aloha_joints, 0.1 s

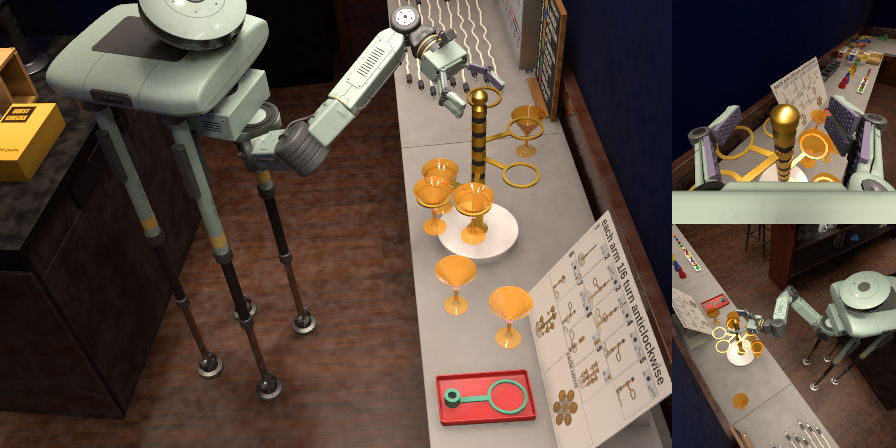R joints 44 120 -61 98 -130 105 73, 815 -10 1279, 82 -48 -31, -51 -86 0, 104. Torso joints 599. Base. Camera 1136 -1261 2209, -36 62 -70, 91 39 -12
[0.763, 2.088, -1.065, 1.708, -2.270, 1.825, 1.269, 0.86, 0.599, 0.000, 0.000, 0.000]

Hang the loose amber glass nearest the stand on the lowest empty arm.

[0.765, 2.111, -1.036, 1.705, -2.248, 1.845, 1.257, 0.86, 0.599, 0.000, 0.000, 0.000]
